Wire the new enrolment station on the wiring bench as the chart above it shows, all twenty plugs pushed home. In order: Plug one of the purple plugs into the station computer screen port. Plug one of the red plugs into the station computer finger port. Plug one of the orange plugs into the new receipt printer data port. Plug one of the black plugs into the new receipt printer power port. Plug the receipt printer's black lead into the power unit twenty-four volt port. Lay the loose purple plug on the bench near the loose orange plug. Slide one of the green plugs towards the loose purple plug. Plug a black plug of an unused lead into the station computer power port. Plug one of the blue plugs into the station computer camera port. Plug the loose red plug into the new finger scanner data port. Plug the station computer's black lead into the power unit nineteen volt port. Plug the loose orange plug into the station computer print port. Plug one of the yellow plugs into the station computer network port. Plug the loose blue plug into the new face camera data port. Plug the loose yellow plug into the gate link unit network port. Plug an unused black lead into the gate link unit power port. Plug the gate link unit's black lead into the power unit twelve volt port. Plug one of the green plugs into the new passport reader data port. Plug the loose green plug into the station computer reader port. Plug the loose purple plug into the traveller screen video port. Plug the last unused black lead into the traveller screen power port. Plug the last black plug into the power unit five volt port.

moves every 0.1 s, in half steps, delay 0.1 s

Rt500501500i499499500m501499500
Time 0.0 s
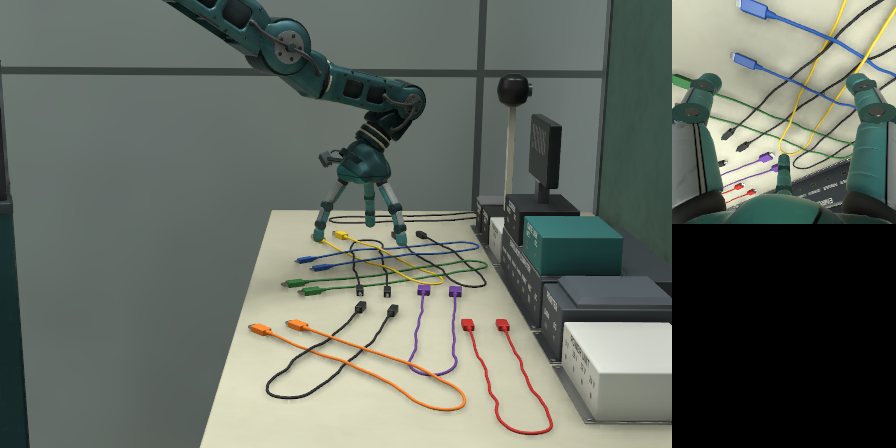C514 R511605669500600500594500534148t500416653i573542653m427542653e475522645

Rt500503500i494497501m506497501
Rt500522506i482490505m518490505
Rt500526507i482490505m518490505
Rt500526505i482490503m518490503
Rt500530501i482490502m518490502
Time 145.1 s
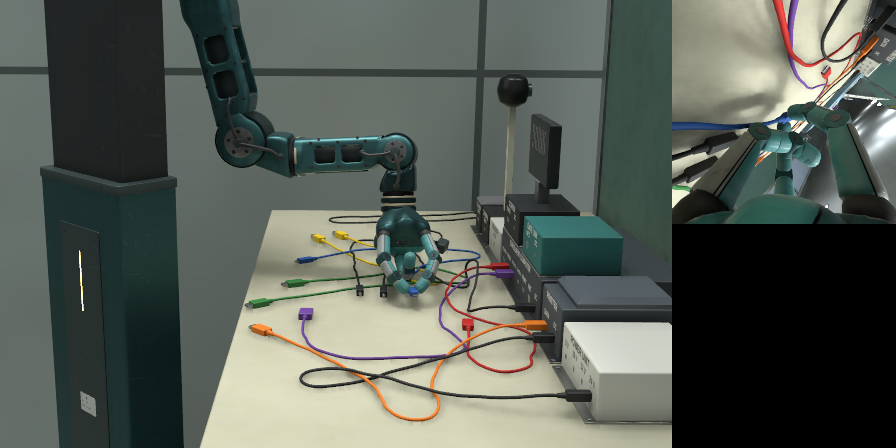C514 R529615619512561422510421440022t500530606i512507650m488507650e460563664

R516450508502438501500
R522460507502434501500
R528472509503434502500
R537486510502434504500
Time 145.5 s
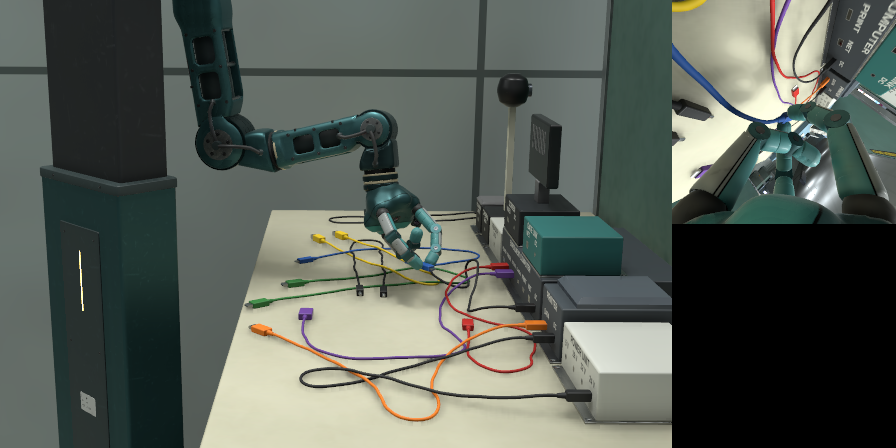C514 R534606621544563436535422448022t500530606i512507650m488507650e452564664

R541494514502434504500
R548500515502434504500
R552500516501434506500
R556500517501440506500
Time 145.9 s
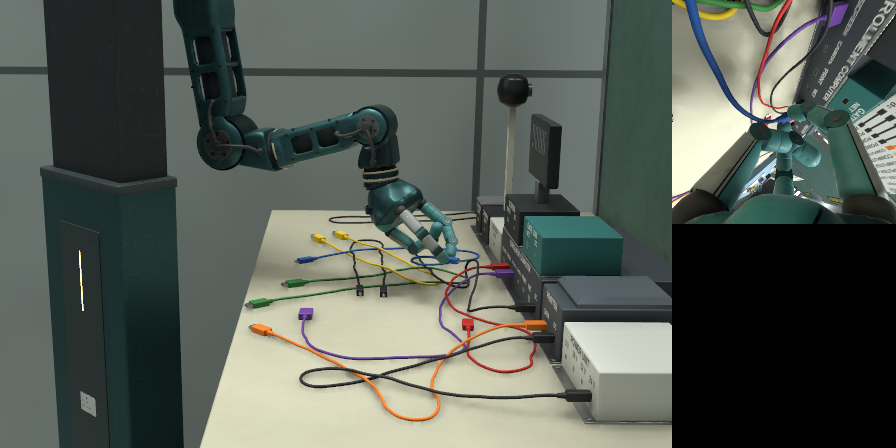C514 R543605625566565463557424469022t500530606i512507650m488507650e453564663

R560500519501446506500
R556500517501454503500
R552500516501460503500
R541500514501470503500
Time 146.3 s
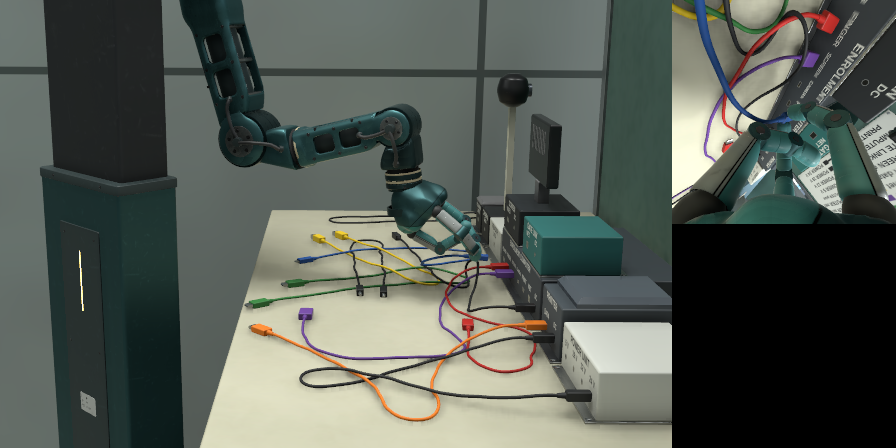C514 R555605629573567489567426491022t500530606i512507650m488507650e463562658

R533498513501480503500
R519500508499490502500
hold
R499500502500500500500
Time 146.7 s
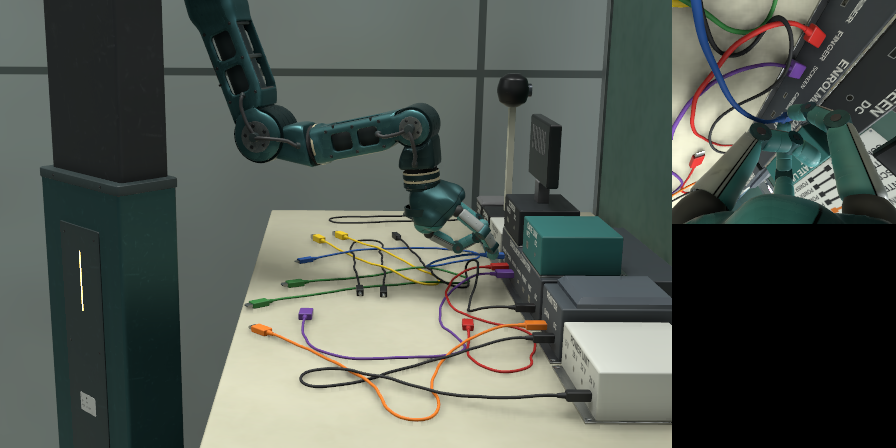C514 R561605631573569498569427500022t500530606i512507650m488507650e470559656

hold
R498504499
R499522497498500499500
R501540498498500496500
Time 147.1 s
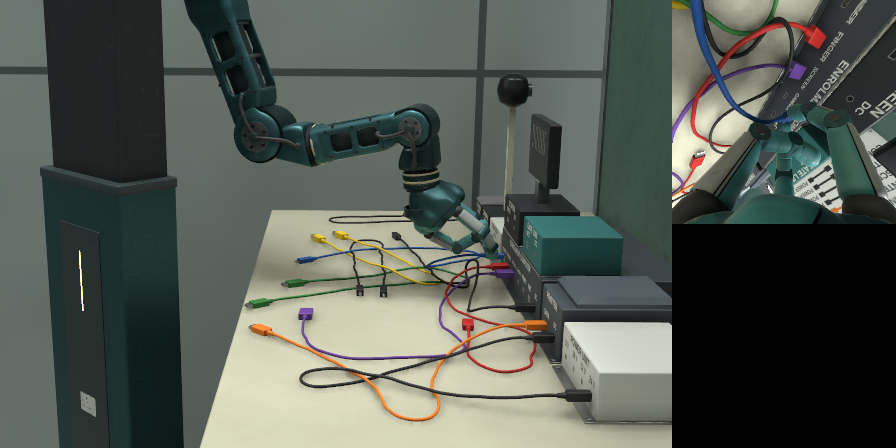C514 R561605631573568498568427500022t500530606i512507650m488507650e470559656

R506548499498500496500
R510546500497500498500
R517530500
R519516501
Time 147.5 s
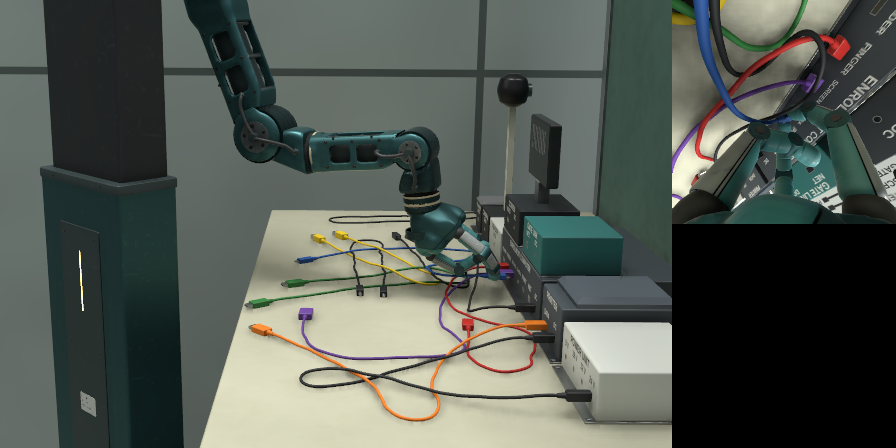C514 R562615631574567497567426502022t500530606i512507650m488507650e469559656

R517504500
R517502500
R522500500
R526500501
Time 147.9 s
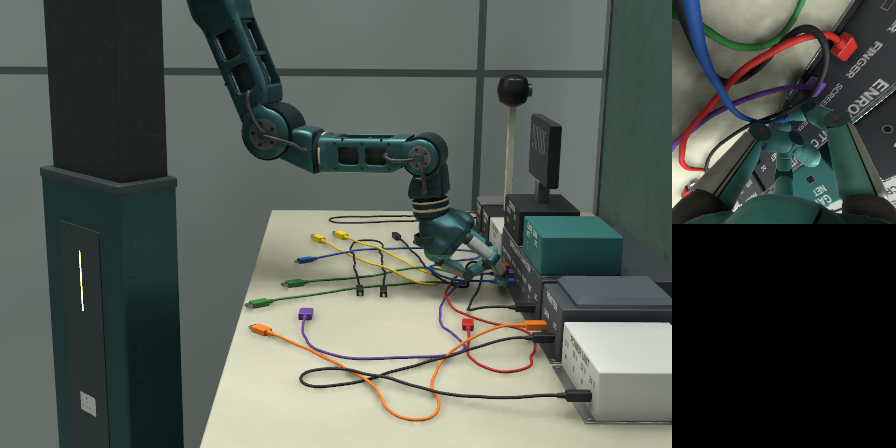C514 R566616631574567497567426502022t500530606i512507650m488507650e473558655

R526500501
R524500500t500499499i489493494m511493494
hold
R520500499t500500501
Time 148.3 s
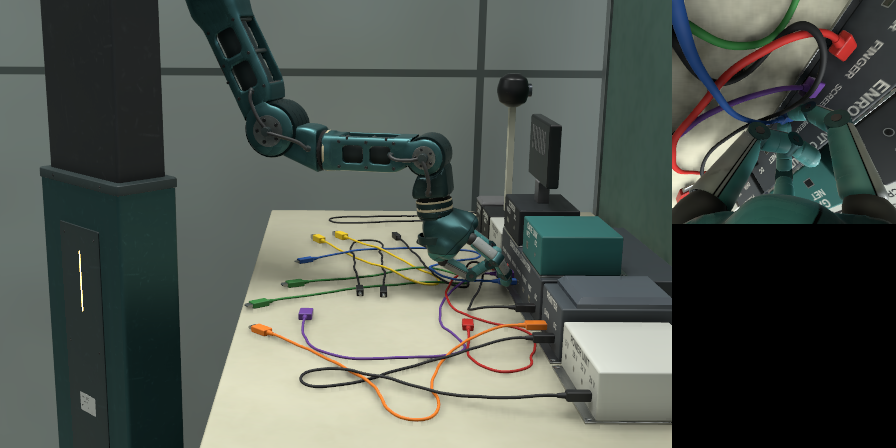C514 R567616631574567497567426502021t500529606i512507650m488507649e475557655

R506500499
R497496501
R497498501t500500498
hold
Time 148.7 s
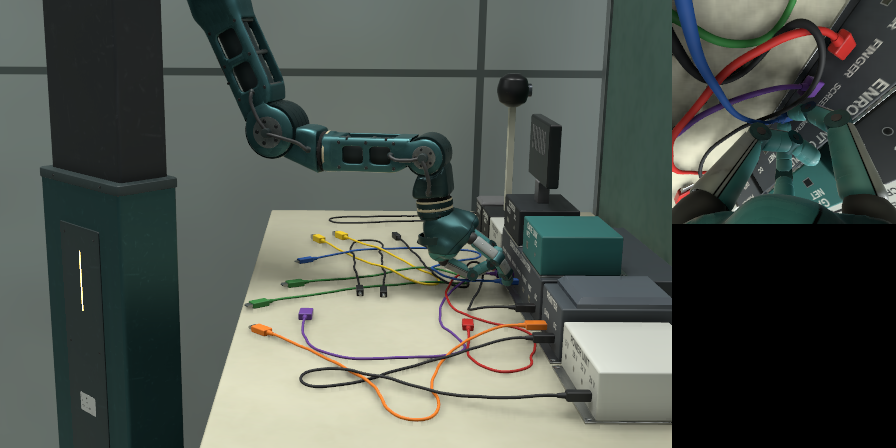C514 R567616631574567497567426502022t500530607i512507650m488507650e475557655

hold
hold
Ri505503499m496503499
Ri507504499m493504499
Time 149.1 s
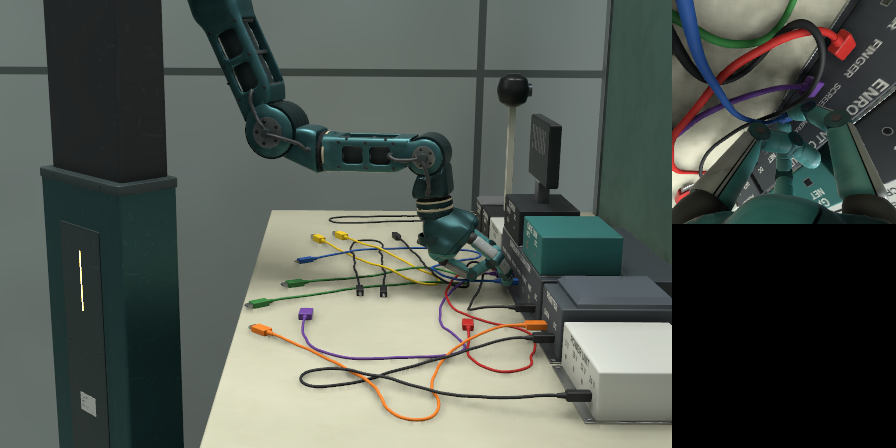C514 R567616631574567497567426502022t500529605i512507650m488507650e474557655

Rt500500501i507504499m493504499
Ri508505500m492504499
R498500499t500500502i504502502m496502502
Ri501500503m499500503
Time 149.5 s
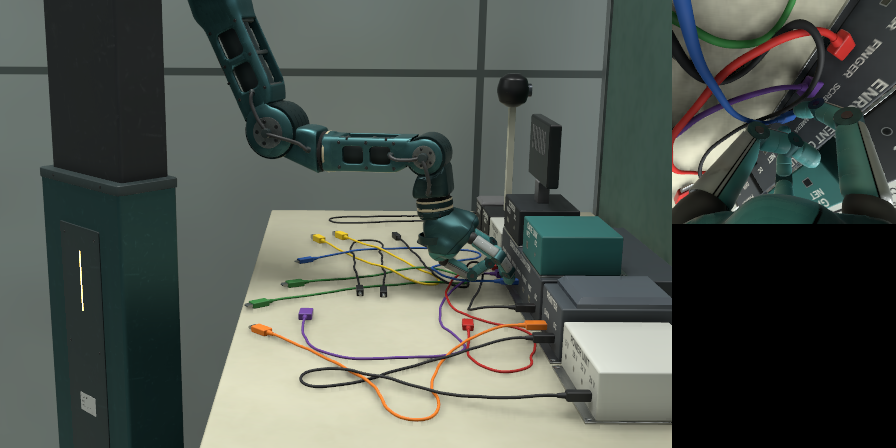C514 R567616631574567497567426502034t500530605i520512649m480511649e474557655

Ri498499503m502499503
hold
Rm502499501
hold
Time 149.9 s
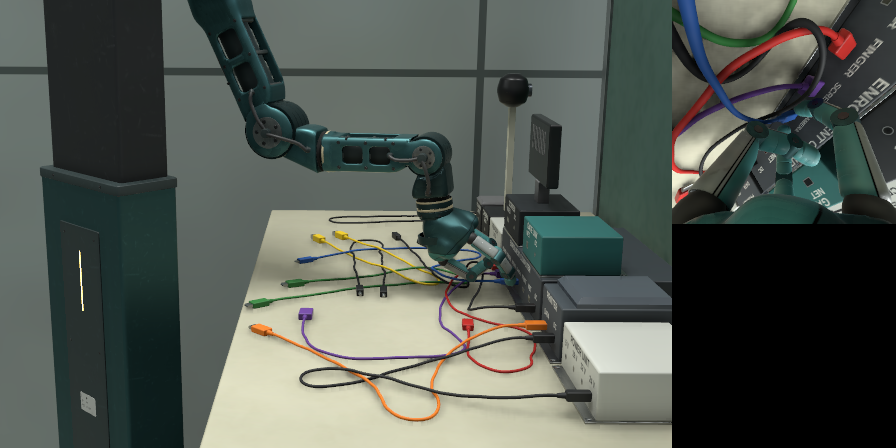C514 R567616631574567497567426502033t500530607i520511652m481511652e474557655

hold
hold
R497482501
R492462502500498500500
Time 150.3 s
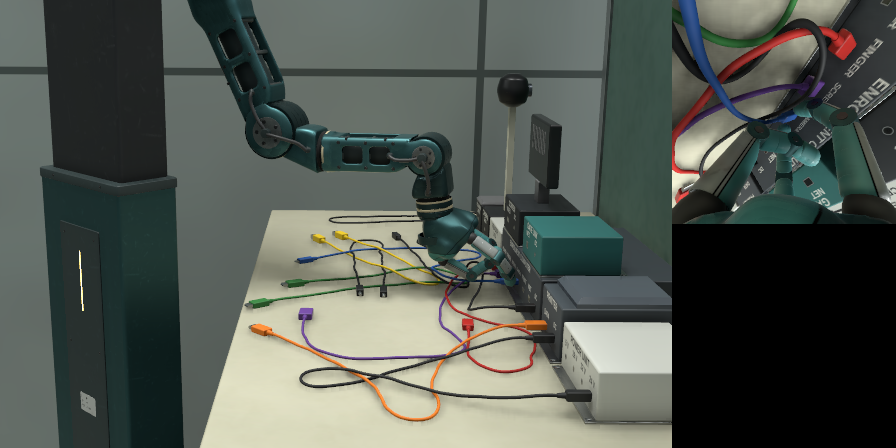C514 R567616631574567497567426502032t500530607i519511652m481511652e474557655

R483450508500490500500
R474452514500476500500
R460472523501458503500
R451492532501442503500
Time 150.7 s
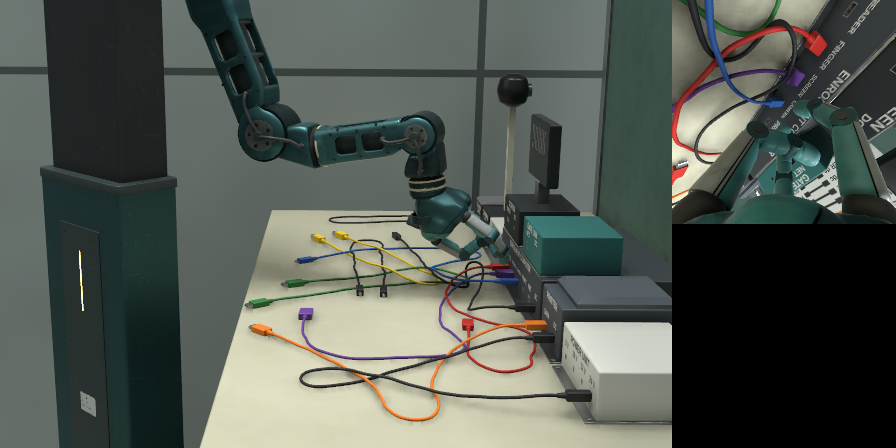C514 R563606633574567505567426509032t500530607i519511652m481511652e471559655

R449504540501436503500
R450506541499434504500
R451506544499432504500
R452506542499432504500
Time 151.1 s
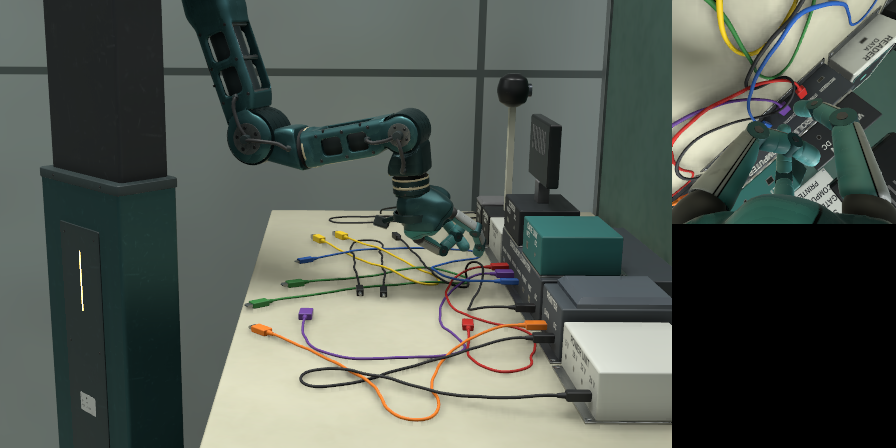C514 R552607642562569537558428538032t500530607i519511652m481511652e467560655

R453506541498436503500
R456504540498440503500
R462504537498446503500
R469504532499454502500
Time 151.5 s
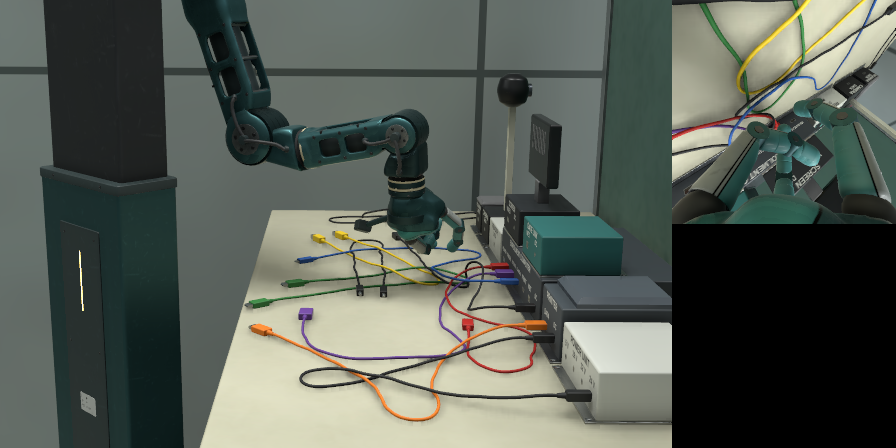C514 R542608651539571559537430560032t500529607i519511652m481511652e466560655

R476504525499464502500
R480502518499472502500
R490500510
R497500505500494500500
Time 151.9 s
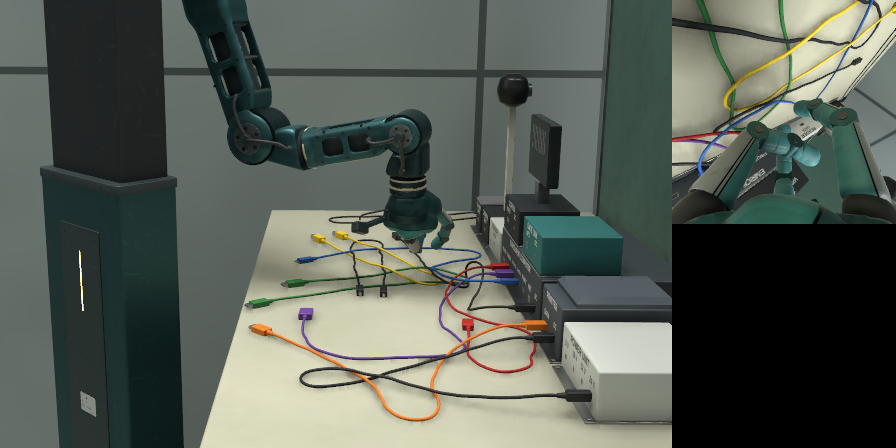C514 R537608656523572566522430568032t500530607i519511652m481511652e467560656

hold
hold
B500500499
B498500492
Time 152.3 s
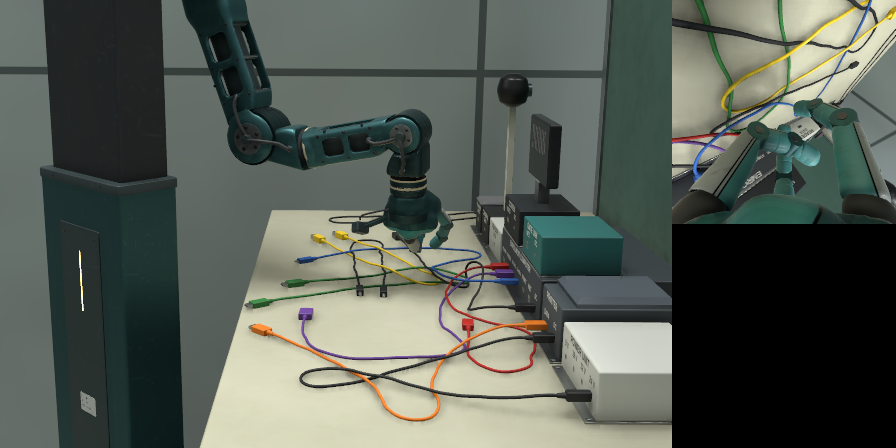C514 R537608656523572566521430568032t500529607i519511652m481511652e467560656

B493500479
R499500497 B488500463
B483501449
R497498493 B479501438
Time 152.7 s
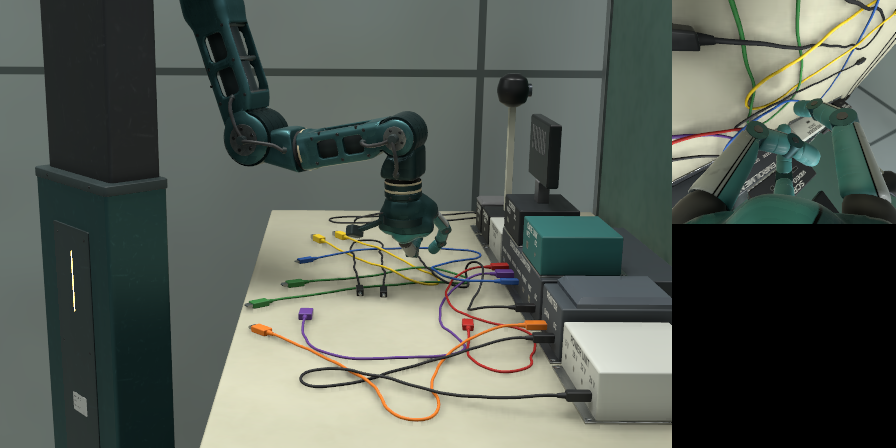C514 R535609647527572564526431567032t500530607i519511652m481511652e465560652

R498498496500502500500 B476501430
B475502425
B474502421
B474502424
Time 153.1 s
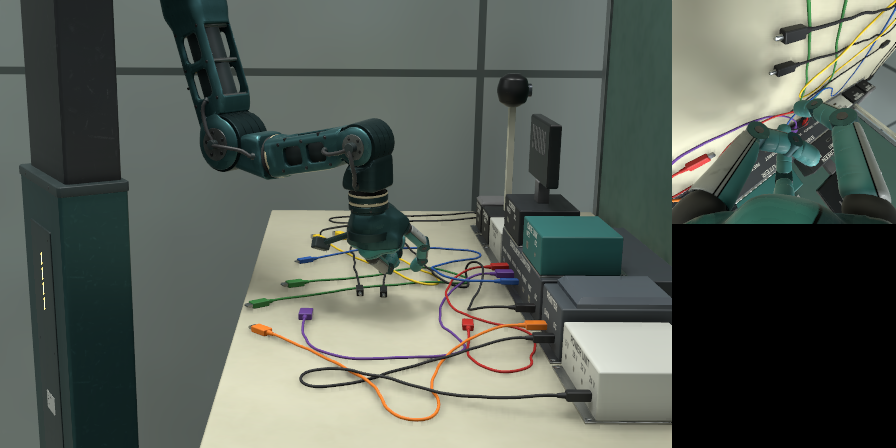C514 R523608618540572557540431560032t500530607i519511652m481511652e457560639

B476502429
B479501437
B482501448
B487501462
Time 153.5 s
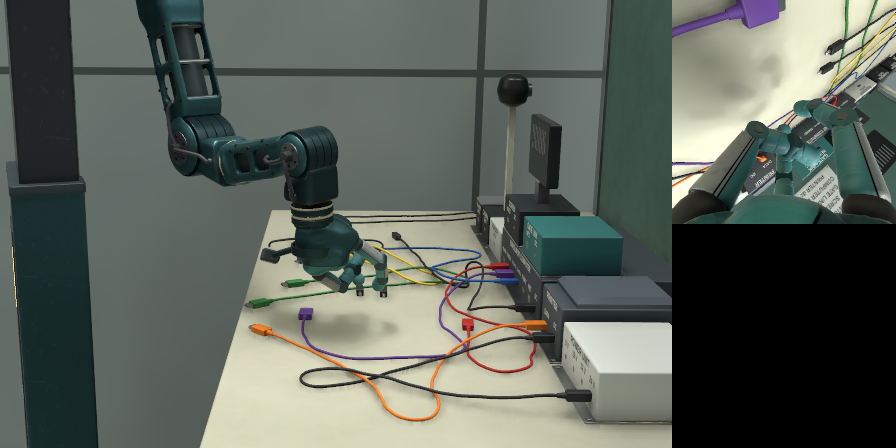C514 R508608594550572548551430551032t500530607i519511652m481511652e447560627

B492500476
B499500489
R504502505 B509500488
B523500474
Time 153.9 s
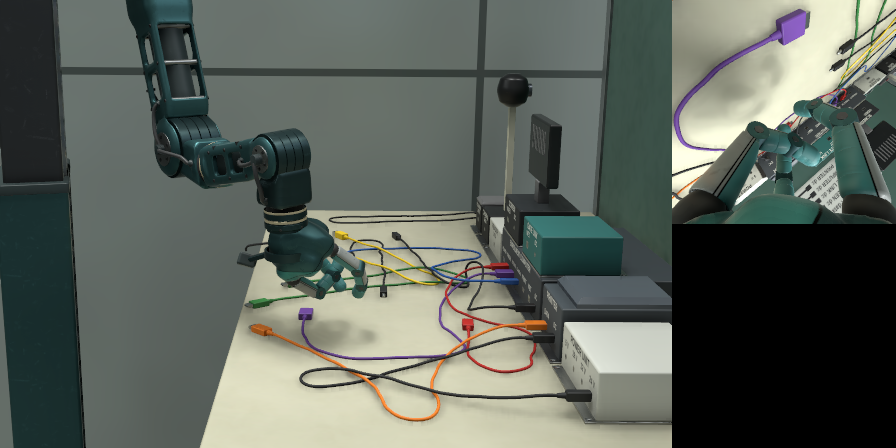C514 R502608588553572545554430548032t500530607i519511652m481511652e442560623

R504502501 B538499456
B550498441
R507502497 B559497431
B563496426
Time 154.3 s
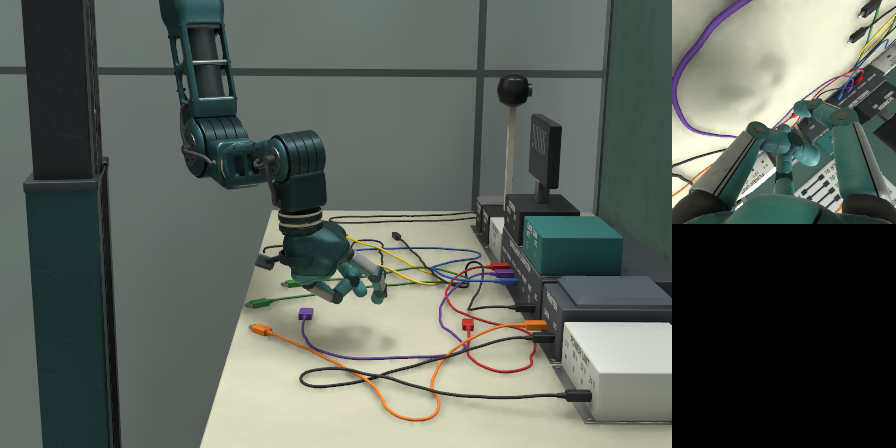C514 R510608580559572538559430541032t500529607i519511652m481511652e453560623

B562496426
B558496431
B551497441
B539498455
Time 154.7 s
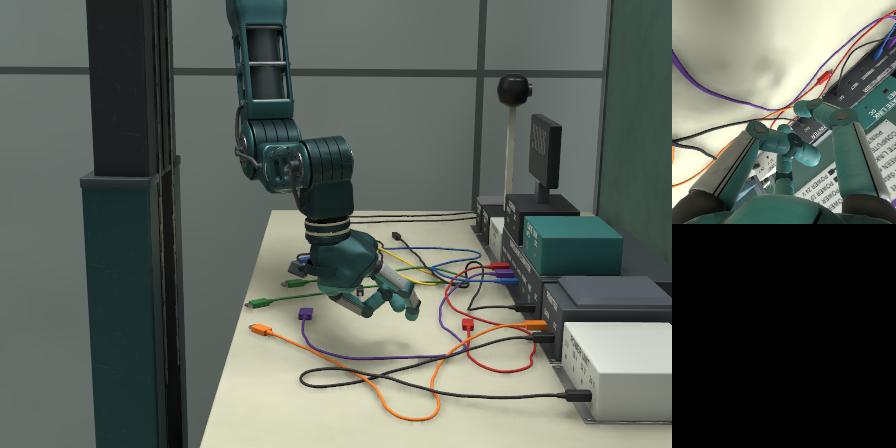C514 R521608564565572525567431528032t500530607i519511652m481511652e473560617

B525499471
R496498502 B511499488
R495496504
hold
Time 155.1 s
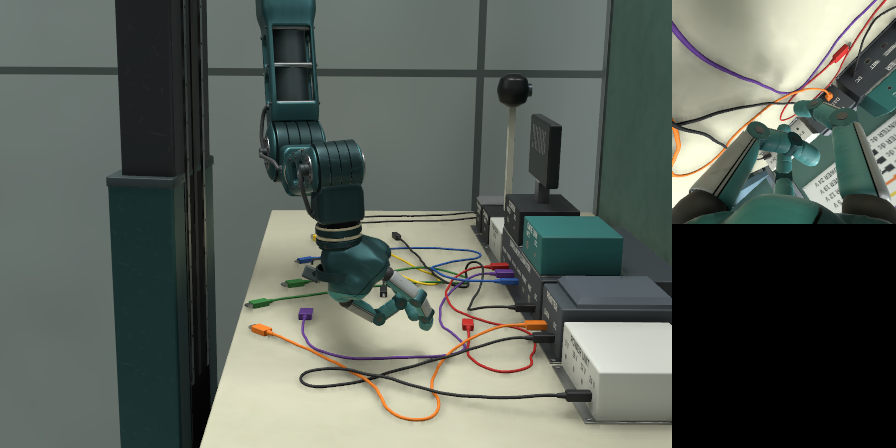C514 R525609557566572520569431523032t500529607i519511652m481511652e482560614

hold
hold
R504502498500498500500
hold
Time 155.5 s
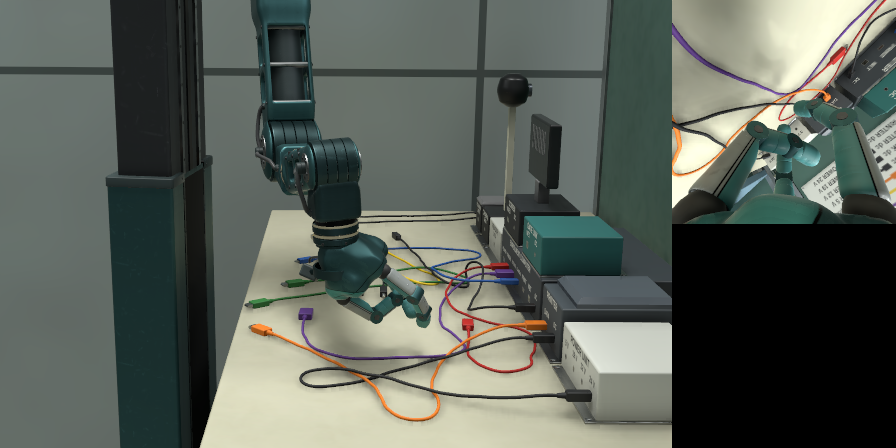C514 R524608558566572521568431523032t500530607i519511652m481511652e482560614

hold
hold
R499500502
B500500500
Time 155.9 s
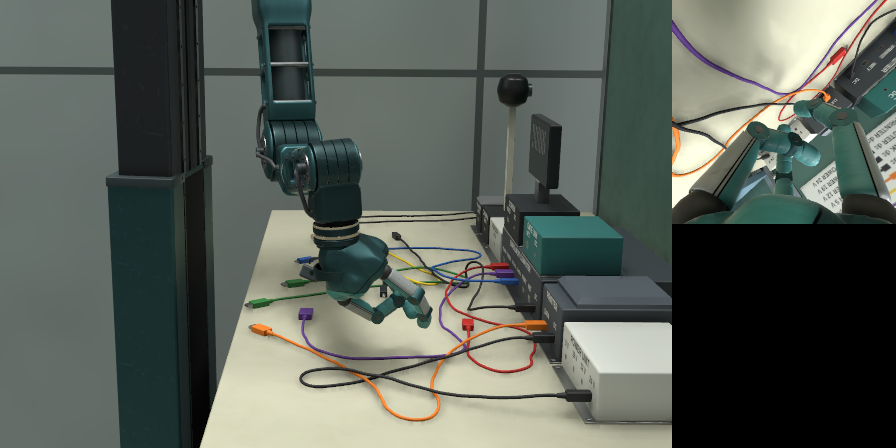C514 R524608558566572521568430524032t500530607i519511652m481511652e482560614

R507500505500494500500
R512500511500484500500
R520502521499470502500
R527504531499460504500
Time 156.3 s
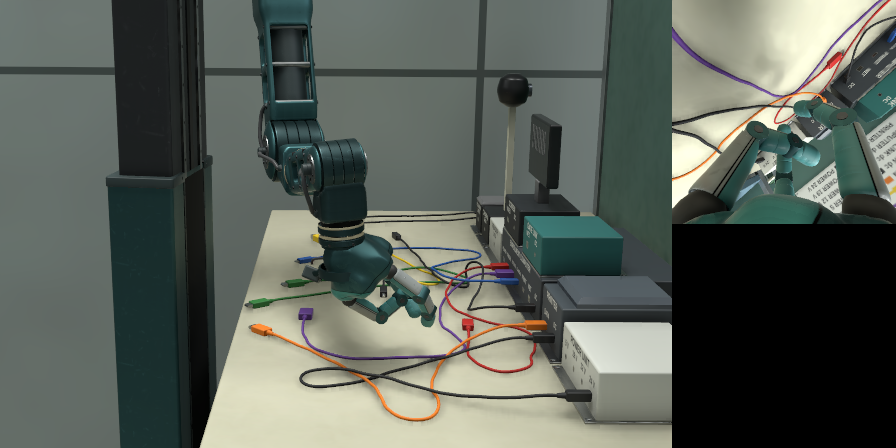C514 R526608559565572526566430528032t500530607i519511652m481511652e483560613

R537506538499450504500
R544506542499442502500
R544506545499440502500
R545504548498440503500
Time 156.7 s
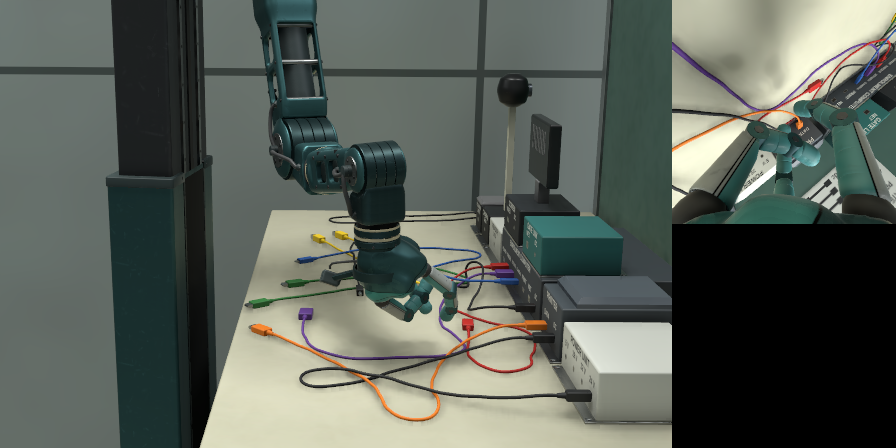C514 R533610568549573547553432551032t500530607i519511652m481511652e487559611

R545504548496440502500
R547506549496440502500
R543506546497444501500
R540504541497450501500
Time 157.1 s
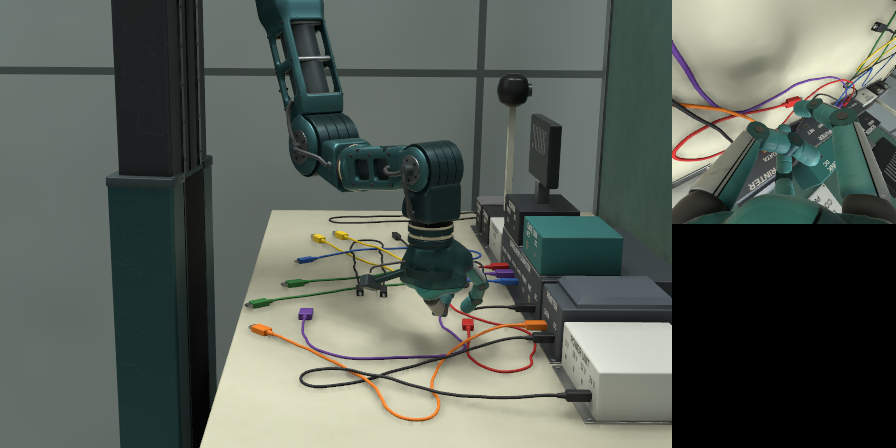C514 R541611578524575561528434570032t500529607i519511652m481511652e495557610

R534504535499458502500
R527502531499466502500
R522502525498472499500
R516502518498480499500
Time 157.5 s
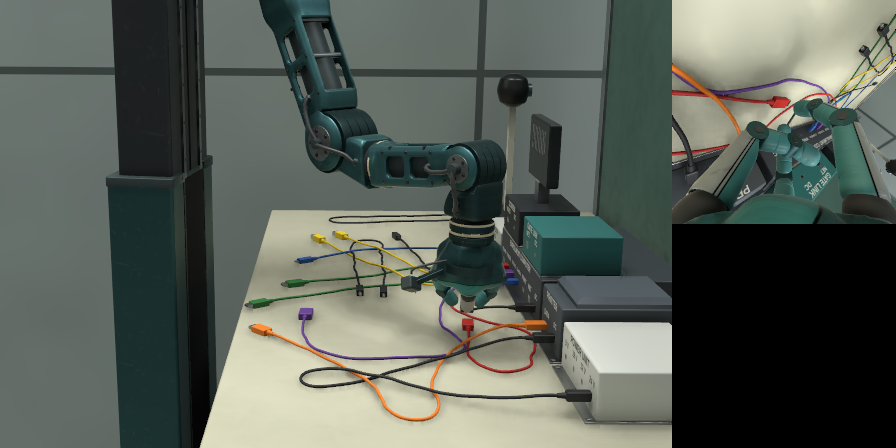C514 R547612586505576565507435576032t500530607i519511652m481511652e501556611

R509500511500488500500
R504500505
hold
hold
